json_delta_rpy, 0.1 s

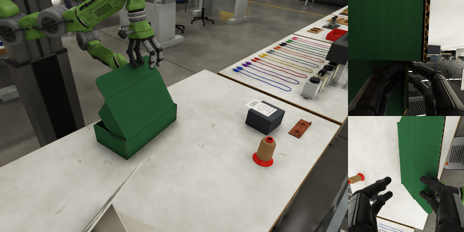R 588 55 285, 20 0 -98, -98 1 -20, 61, tips 18 -39 146, 18 38 147, -18 39 147, -18 -39 146. L 583 142 120, 97 0 -24, -1 100 -1, 0, tips 18 8 145, 18 -5 145, -18 -6 146, -18 6 146. Base. Camera 1147 -562 663, -46 66 -60, 81 59 3

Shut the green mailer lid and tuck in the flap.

{"right": {"position": {"x": -5.4, "y": -0.5, "z": -6.0}, "rotation": {"roll": 0.0, "pitch": 0.6, "yaw": 0.0}}, "left": {"position": {"x": 0.0, "y": -0.3, "z": 0.0}}}
